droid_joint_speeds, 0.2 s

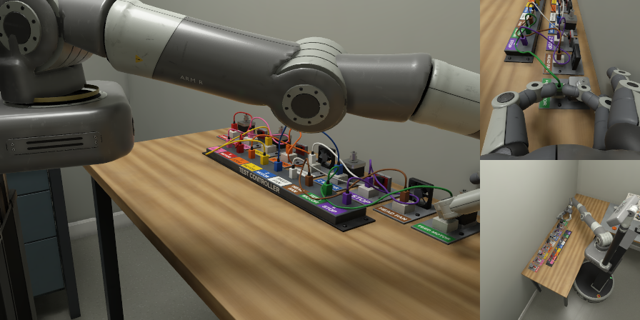R joints 32 96 21 11 -35 145 -96, 678 -160 50, -17 82 -55, 98 22 2, 8, tips 0 -18 159, 30 94 177, 0 14 161, -30 94 177. Torso joints 817. Base. Camera 117 -751 378, 28 91 -31, 95 -30 -1

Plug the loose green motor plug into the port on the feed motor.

[0.16, -0.43, -0.09, 0.83, 0.58, -0.76, 0.40, 1.00, 0.000, -0.030, 0.025, 0.000, 0.000, 0.000, 0.000, 0.042, 0.045, 0.000, -0.005, 0.000, -0.013, 0.000, 0.000, 0.00]
